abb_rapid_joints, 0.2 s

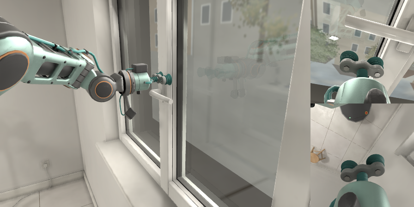R joints 170 -1 55 65 -24 -110 78, 315 37 1636, 0 0 -100, 0 100 0, 40. L joints 145 1 -93 114 -54 41 4, 390 708 1530, 71 70 0, -70 71 0, 40. Torso joints 845. Camera 563 81 1651, -30 91 -29, 95 30 -2
T_ROB_R: MoveAbsJ [169.6,-0.9,55.0,65.2,-24.3,-109.6,77.7], vmax, fine, tool0;
T_ROB_R: g_MoveTo 40.0;
T_ROB_L: MoveAbsJ [145.5,1.4,-92.6,113.6,-54.4,40.7,3.5], vmax, fine, tool0;
T_ROB_L: g_MoveTo 40.0;
Set_torso [845.3];

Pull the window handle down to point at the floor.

T_ROB_R: MoveAbsJ [169.7,-1.0,55.3,65.1,-24.2,-109.6,77.7], vmax, fine, tool0;
T_ROB_L: MoveAbsJ [142.2,-2.3,-89.4,117.1,-50.3,43.8,7.5], vmax, fine, tool0;
